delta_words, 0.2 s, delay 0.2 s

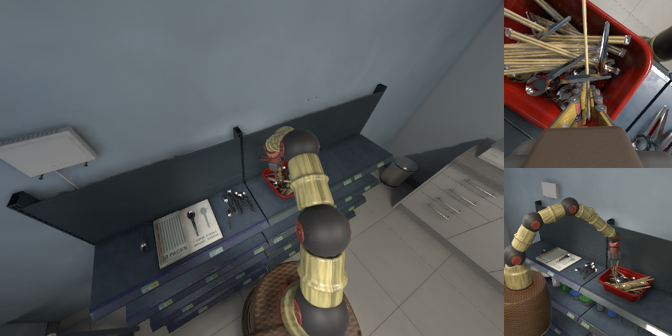R 174 865 661, 25 96 -9, -37 1 -93, 5. Base. Camera 956, 0 75 66, 100 0 0

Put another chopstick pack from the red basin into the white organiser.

R left 4 up 63 near 14 tipaway 4 ccw 9 tipleft 14 close 4 B500500500
